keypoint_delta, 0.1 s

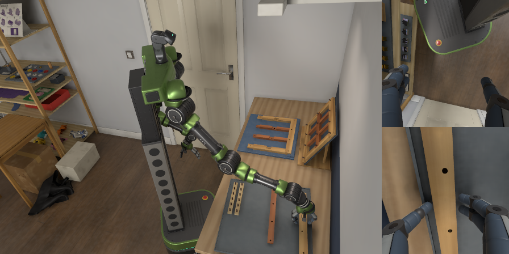R 420 1393 910, -1 100 1, -96 -1 28, 47, tips 0 -33 146, 12 32 146, -12 31 147. L -209 1521 1635, 7 100 -2, -96 7 26, 126, tips 0 75 145, 12 -74 147, -12 -74 147. Base. Camera 2205, -8 60 80, 99 13 0

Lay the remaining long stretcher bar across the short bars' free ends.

R499501500506501498497501500i500500500m500500500 L500500500500500500500500500 B500500500
